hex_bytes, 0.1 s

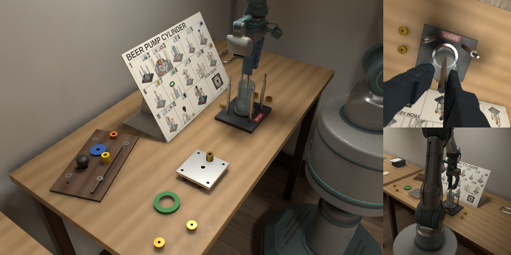R 176 512 935, 0 100 0, -57 0 -82, 20. Base. Camera 695, 0 62 78, 100 0 0

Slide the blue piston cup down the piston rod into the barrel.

7FB80476A800800800C79800800800
